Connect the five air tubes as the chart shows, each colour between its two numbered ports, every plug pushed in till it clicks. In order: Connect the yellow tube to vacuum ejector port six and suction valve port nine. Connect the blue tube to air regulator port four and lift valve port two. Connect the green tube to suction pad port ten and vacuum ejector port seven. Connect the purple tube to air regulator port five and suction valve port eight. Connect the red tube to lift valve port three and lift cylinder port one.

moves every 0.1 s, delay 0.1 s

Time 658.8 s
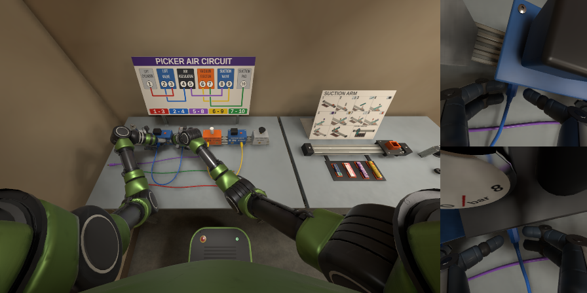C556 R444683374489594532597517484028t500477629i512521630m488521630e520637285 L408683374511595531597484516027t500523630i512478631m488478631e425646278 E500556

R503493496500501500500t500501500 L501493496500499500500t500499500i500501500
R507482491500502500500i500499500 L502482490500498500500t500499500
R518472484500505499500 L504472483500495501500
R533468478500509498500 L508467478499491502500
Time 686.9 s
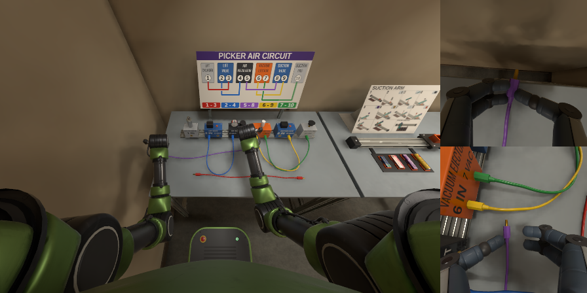C556 R547677370540592503525493403026t500478629i512521631m488521631e548650270 L410685359461592494501507600005t500509626i512487631m488486630e442653261 E500556

hold
hold
hold
R501499499 L501499499
R502499499 L502499499
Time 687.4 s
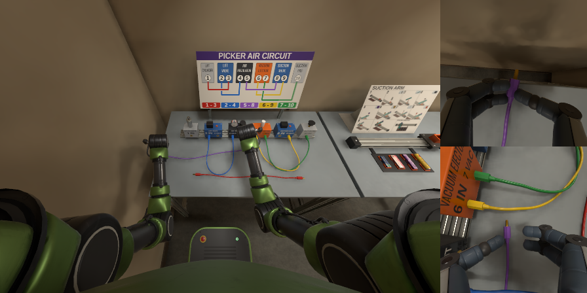C556 R547677370540592503525493403026t500478629i512521631m488521630e548650270 L410685359461592494501507600005t500509626i512487631m488486630e442653261 E500556

hold
hold
hold
hold
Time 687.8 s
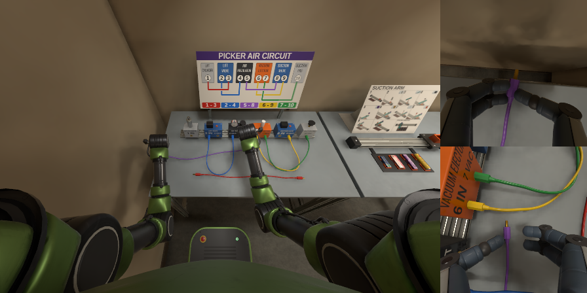C556 R548677370540592503525493403026t500478629i512521631m488521630e548650270 L410685359461592494501507600005t500509626i512487631m488486630e442653261 E500556

hold
R499505500
R498511502
R497519504
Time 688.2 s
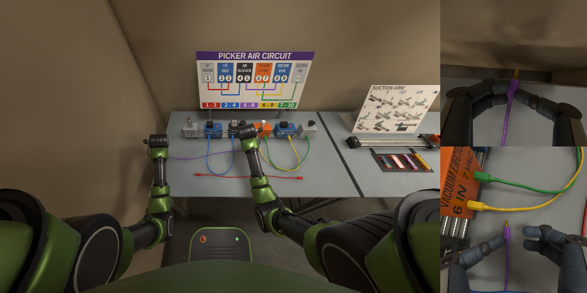C556 R547678370540592503525493403026t500478629i512521631m488521630e548650270 L410685359461592494501507600005t500509626i512487631m488486630e442653261 E500556

R497523505
R498526504501499501500
R498526503
R499523501
